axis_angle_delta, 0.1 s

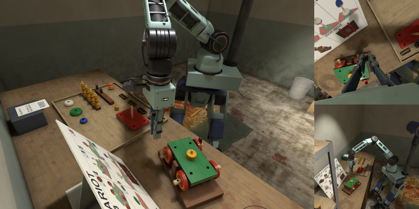R 517 -205 141, 1 0 -100, -86 -51 0, 12. Base. Camera 935 -157 535, -82 -9 -56, -14 99 4

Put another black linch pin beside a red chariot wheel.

position: 2.7 2.4 -0.4; rotation: 0.10 -0.24 -0.97 1.5; gripper: 0.0
base: 0.0 0.0 0.0
